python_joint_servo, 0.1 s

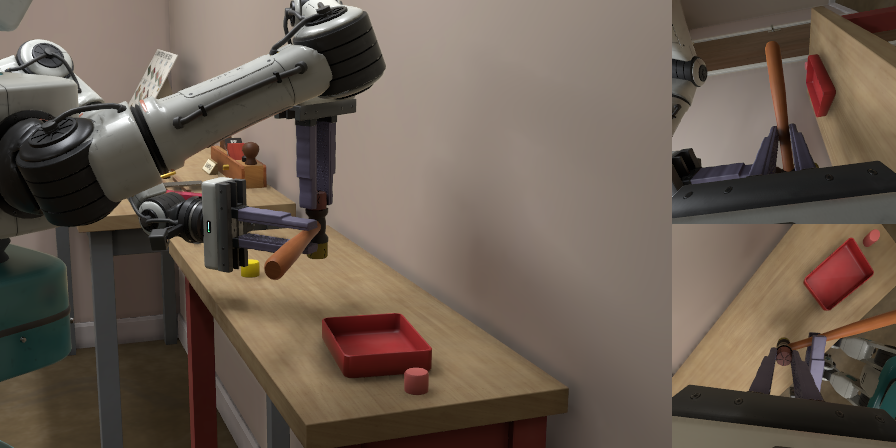R joints 116 34 -102 84 -68 96 -43, 501 -186 163, 0 1 -100, -100 -4 0, 27. L joints 104 4 -135 96 -81 -44 92, 440 -219 123, 12 -99 0, 1 0 -100, 21. Torso joints 324. Base. Camera -563 -1092 442, 76 62 -22, 63 -77 0
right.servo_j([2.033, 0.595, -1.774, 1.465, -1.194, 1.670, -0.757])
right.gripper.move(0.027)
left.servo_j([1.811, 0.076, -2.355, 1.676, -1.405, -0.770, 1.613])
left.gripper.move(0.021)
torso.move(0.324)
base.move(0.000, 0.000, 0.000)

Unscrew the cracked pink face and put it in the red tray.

right.servo_j([1.995, 0.601, -1.712, 1.471, -1.235, 1.704, -1.219])
right.gripper.move(0.000)
left.servo_j([1.812, 0.079, -2.354, 1.681, -1.399, -0.770, 1.611])
left.gripper.move(0.000)
